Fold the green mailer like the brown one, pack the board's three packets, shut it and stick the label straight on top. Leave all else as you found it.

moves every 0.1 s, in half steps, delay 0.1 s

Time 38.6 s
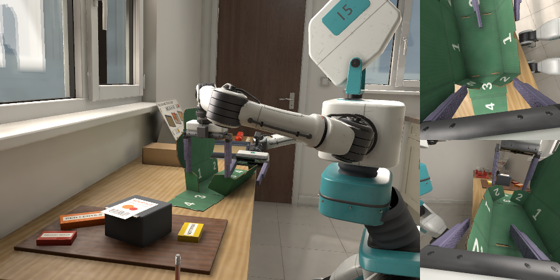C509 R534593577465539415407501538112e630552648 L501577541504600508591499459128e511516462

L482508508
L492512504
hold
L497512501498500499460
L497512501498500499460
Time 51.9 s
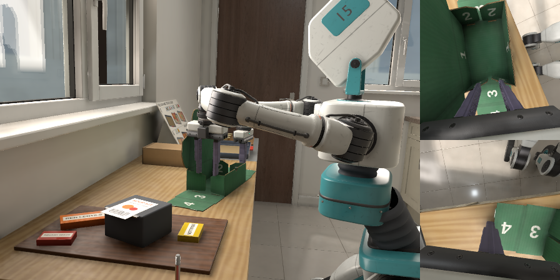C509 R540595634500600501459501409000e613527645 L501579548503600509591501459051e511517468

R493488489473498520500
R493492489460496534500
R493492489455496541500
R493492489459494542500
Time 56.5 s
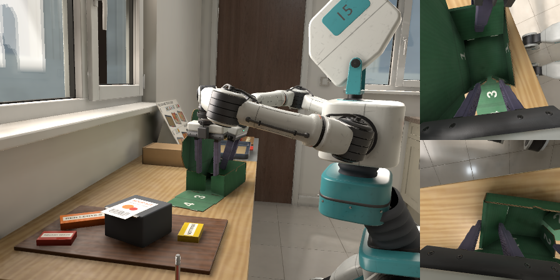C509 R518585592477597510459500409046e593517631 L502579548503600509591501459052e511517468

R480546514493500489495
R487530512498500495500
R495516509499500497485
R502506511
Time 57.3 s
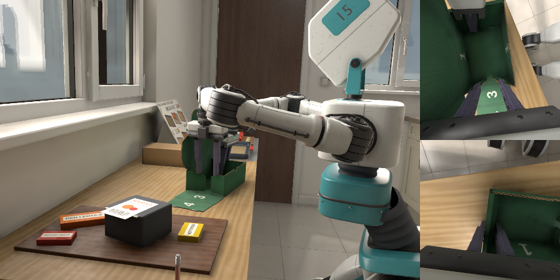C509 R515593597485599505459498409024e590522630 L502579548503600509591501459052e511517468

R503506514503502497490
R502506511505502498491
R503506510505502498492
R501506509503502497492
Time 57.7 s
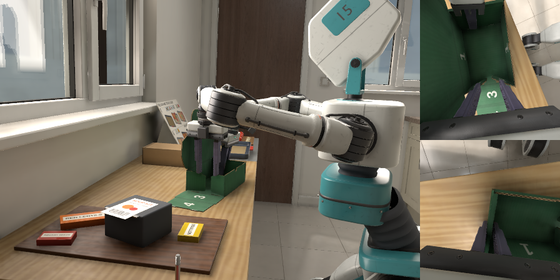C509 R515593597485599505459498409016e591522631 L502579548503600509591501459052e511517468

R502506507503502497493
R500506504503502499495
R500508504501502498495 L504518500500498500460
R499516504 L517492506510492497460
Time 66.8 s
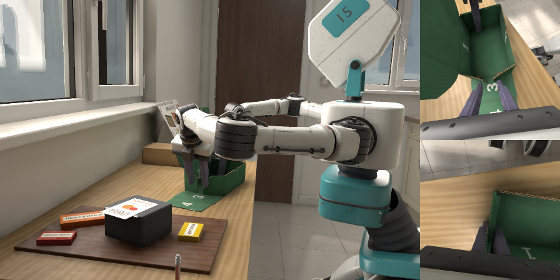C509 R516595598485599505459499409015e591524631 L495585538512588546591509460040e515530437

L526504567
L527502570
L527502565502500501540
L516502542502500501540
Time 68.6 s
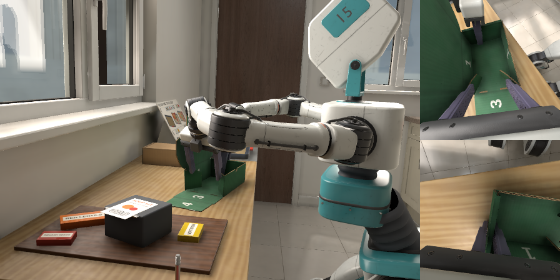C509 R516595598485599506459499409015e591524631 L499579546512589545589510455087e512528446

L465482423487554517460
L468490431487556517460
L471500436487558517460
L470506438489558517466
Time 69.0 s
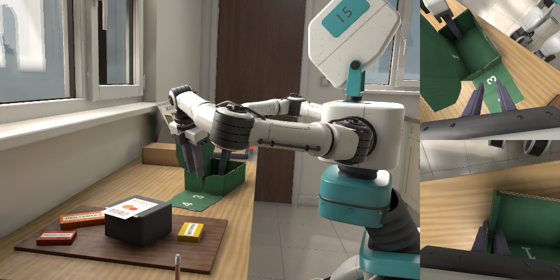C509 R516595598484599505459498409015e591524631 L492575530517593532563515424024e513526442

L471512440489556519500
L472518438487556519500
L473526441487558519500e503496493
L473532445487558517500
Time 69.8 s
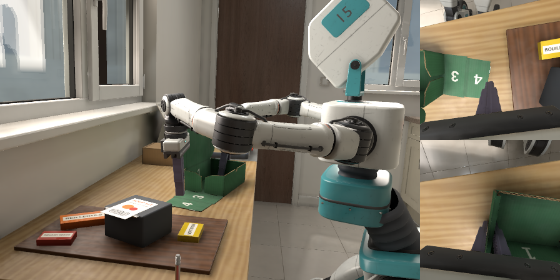C509 R516595598484599505459498409015e591524631 L481587506506600505479506402000e515527439

L496540499492532510500
L499514502497510503500
hold
hold
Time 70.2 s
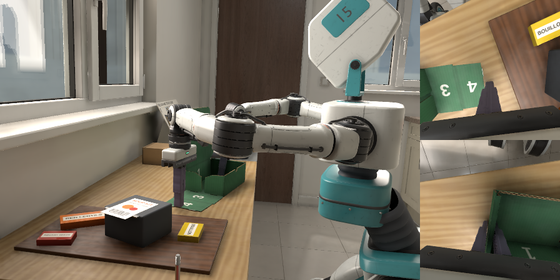C509 R516595598484599505459498409015e591524631 L481593505500600500459500409000e514530438

L497514501500500500500
L499526504
L501522509
L502510511
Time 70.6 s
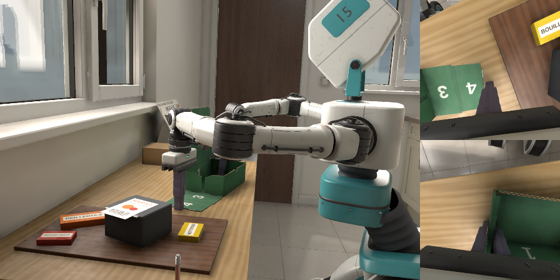C509 R516595598484599505459498409015e591524631 L481596505500600500459500409000e514531438

L503504516
L506504517
L505504515
L504504512503502499500
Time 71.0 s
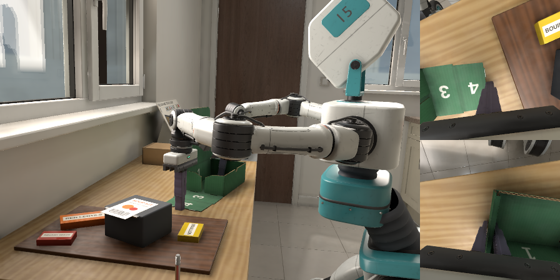C509 R516595598484599506459499409015e591524631 L482597507499600499460499408000e514531440

L504498512
L505492515
L505484515505500498500
R504526501 L503482514512502496500
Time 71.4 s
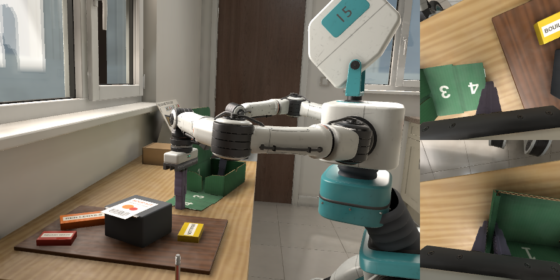C509 R516595598485599506459499409014e591524631 L482596507499600499459499409000e514531440

L503486514533502493500
L503490514552502492500
L504492512562506495500
L505492515561508497500
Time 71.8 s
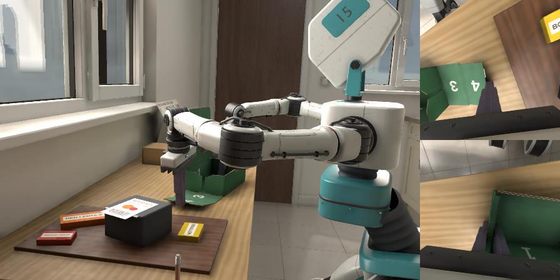C509 R516595598485599506459499409014e591524631 L482593508503597525459524412000e518533431

L506490517553508501500
L509490521542506503500
L511486528526506505500
L514482531512504509500
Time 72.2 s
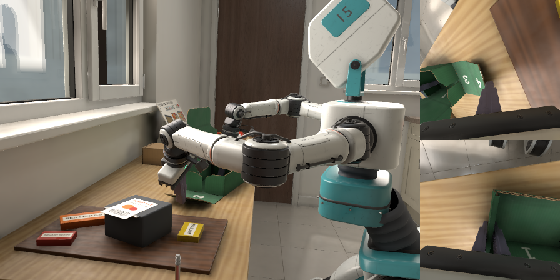C509 R516595598485599506459499409014e591524631 L483591510503582556455552427000e528538415

L512476530503502510500e501488496
L510468525500500506500
L507464522496498505500
L504462523494498504500
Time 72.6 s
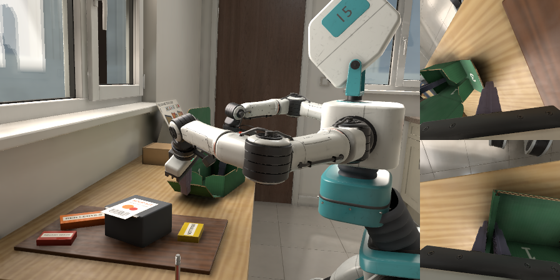C509 R516595598485599506459499409014e591524631 L485584516499581558451550429000e529536415

L511452538
L521444553498500499500
L526448561
L523460558500500500540
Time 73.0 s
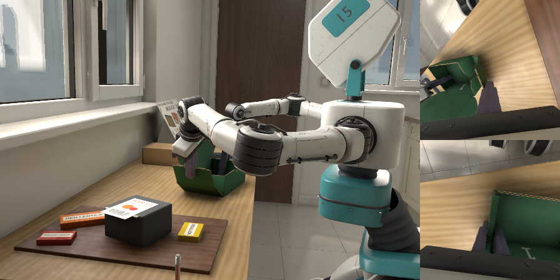C509 R516595598485599506459499409014e591524631 L489573524497583556451548427000e524533420

L515480535500500500540
L504496512501500498540
L499502502501500498540
L497502501501500498527
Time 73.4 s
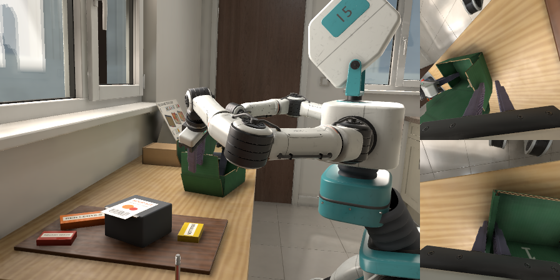C509 R516595598485599506459499409014e591524631 L492569530497583556451548427040e521531425

hold
hold
hold
L522518538514504497500e501510498
L543534574529508491500e497526501
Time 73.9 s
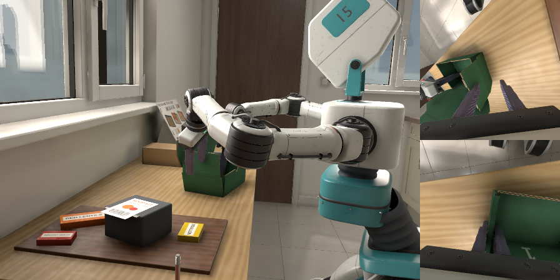C509 R516595598485599506459499409014e591524631 L492569530497583556451548427056e521531425

L541540573529510490500e497530503
L529530555525510490500
L521526542510504495500
L517520536496500500500
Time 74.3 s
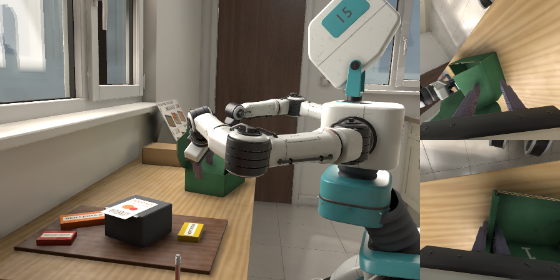C509 R516595598485599506459499409014e591524631 L500576544506570571451564441056e520537426

L513514528483496506500
L506510519472492511500
L500508513467488515500
L497508509465488515500
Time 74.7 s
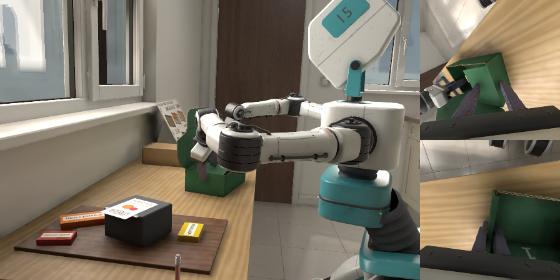C509 R516595598485599506459499409014e591524631 L503578549501577564451556434056e516534433

L497506507467488515500
L495504507467488515500
L495504507467488515500
L493506506469488514500
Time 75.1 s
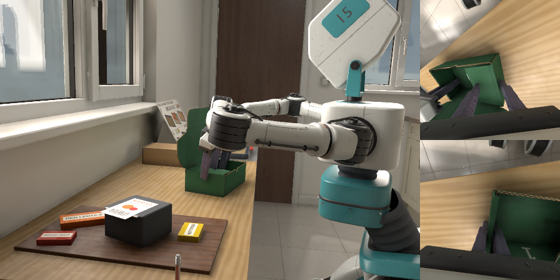C509 R516595598485599506459499409014e591524631 L503579551487590542452532418057e512526448

L494506504472490513500
L492508504472490513495
L485518505476492506500
L475532505483496500489
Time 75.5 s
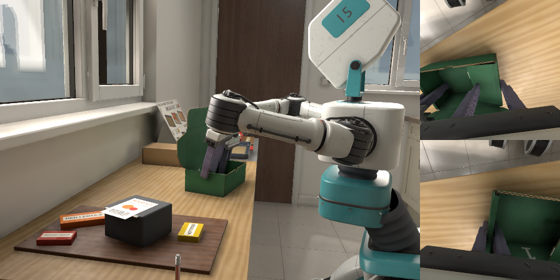C509 R516595598485599506459499409014e591524631 L502580551475595519458507410057e511519464

L469544503488498491500
L469548503492498486486
L474548507494500487492e497520518
L476546508493500489494e499518521
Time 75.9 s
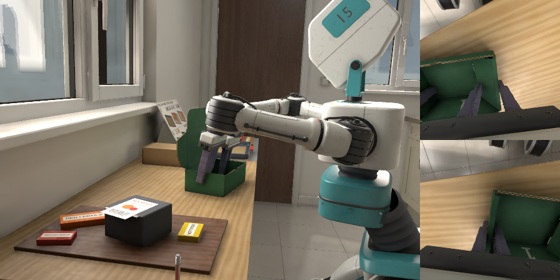C509 R516595598485599506459499409014e591524631 L497587552480598509460500408044e510522471

L483534506496500492500e500512513
L491520501501500498485e499508497
L493510495
L496508494500502500490
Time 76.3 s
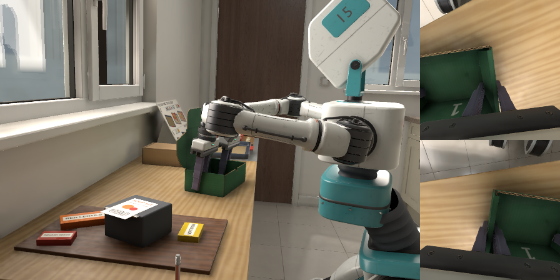C509 R516595598485599506458499409014e591524631 L494593551485599506460500408030e510524473

L493508489498500499490
L492508486498500499490
L492508488497500501490
L493508491495500502490
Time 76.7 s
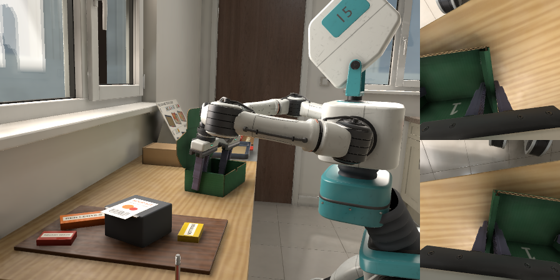C509 R516595598484599506458499409014e591524631 L493593551486599509460502409023e510524470

L495508492495500502490
L494508493496500500490
L496508494496500500491
L495510496496500500492
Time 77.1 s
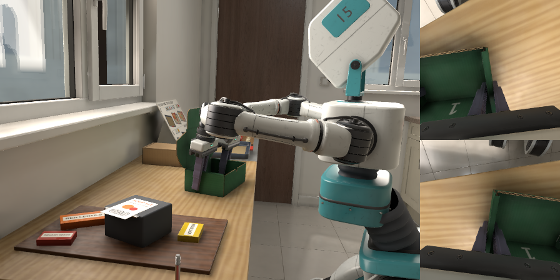C509 R516595598485599506458499409014e591524631 L493593550486599509459502409017e510524470

L495510496496500500492
L496508499496500500494
L497508501497500501495
L499508502500500500495
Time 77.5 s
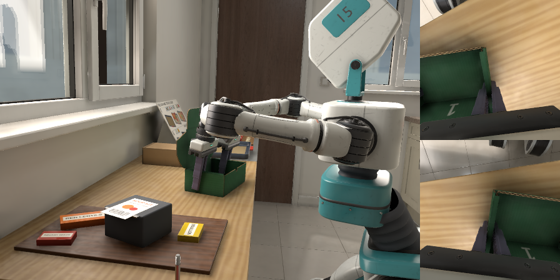C509 R516595598485599506458499409014e591524631 L492593549485599507459500409009e510524470

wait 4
R503514499501500498512 L499518502
R505494498 L499528502
R510450495 L499534502
R514404492498504499500 L499540502
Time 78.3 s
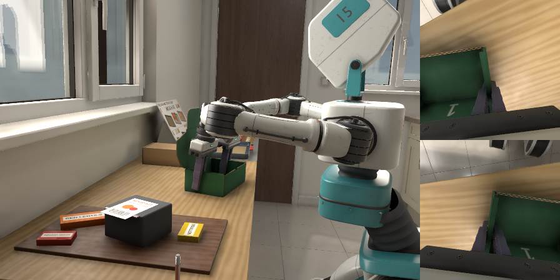C509 R517594598485599507459500409015e591524631 L492593549485599506459500409009e510524470

R518400485486522497500
R520424480474544495500 L499538502
R519452477468558494500
R517472472463564495500 L500534500
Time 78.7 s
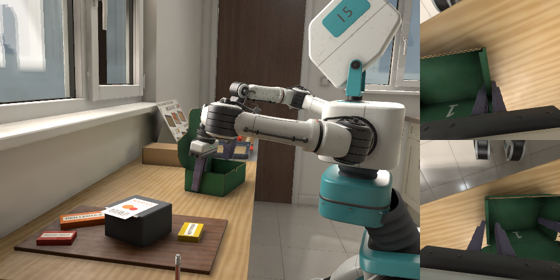C509 R521574594487599497439490421026e595516632 L492594549484599507459500409010e510525470

R512484473461566496500e531504524
R510488472461566496474
R507490470462568494500
R502494467462568494500
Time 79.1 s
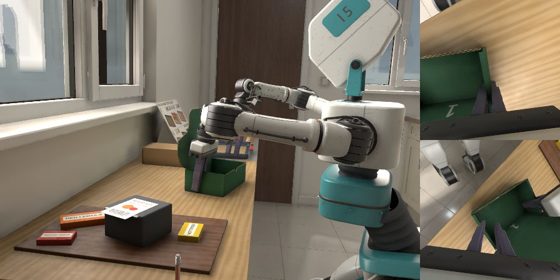C509 R525570588483596476410475465023e601517637 L492594549484599507459500409009e510525470

R498498465461566496500
R496498464461566496500
R492498463462566494500e534506517
R491500462462568494500
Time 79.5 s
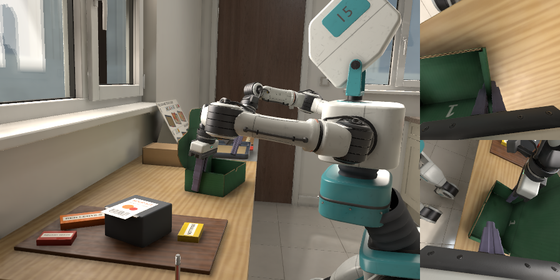C509 R525568580469587462405476521000e609520642 L492594549484599507459500409009e510525470

R487502459461568496500
R485504454460566498500
R479506443462560499500
R473506435464554499500
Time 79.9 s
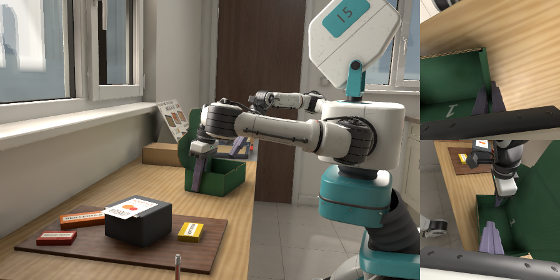C509 R523568570451576458428491568000e615521644 L492594549484599507459500409009e510525470

R464508418471540502500
R453512403480522508500
R448520404486510508500e419504455
R452524418492504505500
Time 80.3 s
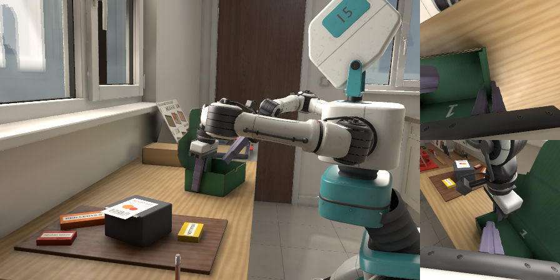C509 R515570551438566458446503584000e605520640 L492594549484599507459500409009e510525470

R464518446
R482510479
hold
R496504505500500500500
